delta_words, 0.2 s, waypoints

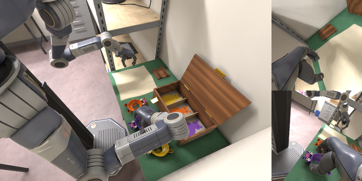R -3 569 246, -29 96 -1, -46 -13 88, 32, tips 15 15 124, 15 79 125, 6 44 74, -10 40 66, -22 39 60. L -62 582 685, 1 100 0, -93 1 -38, 45, tips 15 -17 124, 24 -77 125, 6 -77 126, -10 -40 66, -22 -40 59. Base. Camera 656, -2 79 61, 100 3 0

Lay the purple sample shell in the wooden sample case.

R near 1 tipaway 0t500500500i500500500m500500500r500500500l501500500 L left 1 tipaway 0 open 1t500499500i500501500m500501500r500500500l500500499 B500500500
